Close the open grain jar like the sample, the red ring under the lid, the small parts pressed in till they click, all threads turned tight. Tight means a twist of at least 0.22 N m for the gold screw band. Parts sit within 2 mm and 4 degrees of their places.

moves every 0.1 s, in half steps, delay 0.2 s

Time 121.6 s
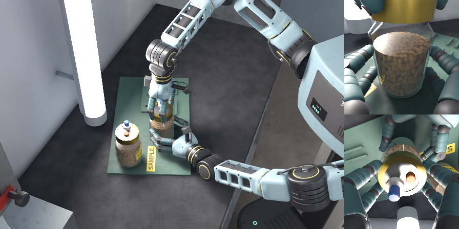C548 R498749482500600500471500404056t518465631i519537631m481537631r481465631e548673537 L500769479435511575576500565072t519544631i519456631m481456631r481543631e589725398

Rt500491500i500508500m500508500r500491500
Rt500495500i500503500m500504500r500495500
hold
R502498500502488500500
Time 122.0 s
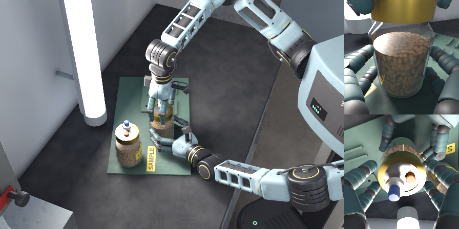C548 R498749482500600500471500404071t519456631i519544631m481544631r481457631e548673537 L500769479435511575576500565072t519544631i519456631m481456631r481543631e589725398

R502498500502466500500
R502498500500436500500e491518506
R502500500500408500500
R502500500500386500500
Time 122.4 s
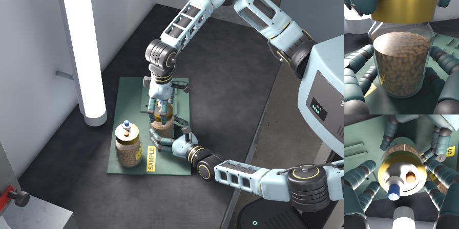C548 R498749482500600500486500401071t519456631i519543631m481544631r481457631e547674537 L500769479435511575576500565072t519544631i519456631m481456631r481543631e589726398

R502498498500376502500
R502498498500372500500e490524512
R502498498500370500500
R502498500500370500500
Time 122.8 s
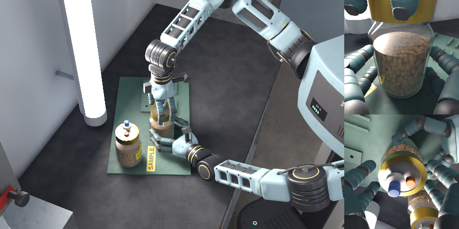C548 R497749481500600500550500413071t519456631i519543631m481544631r481457631e546677539 L500769479435511575576500565072t519544631i519456631m481456631r481543631e589726398

R502498500500370500500
R504498499500370500500
R504498497500368500500e491522506
R502498498500368500500
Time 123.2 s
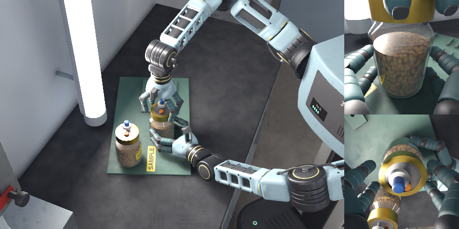C548 R497749482500600500595500470071t519456631i519543631m481544631r481457631e545680540 L500769479435511575576500565072t519544631i519456631m481456631r481543631e589726398

R502498498500370500500
R502498500498370500500
R504498497498370500500
R504500499500370500500e495518507
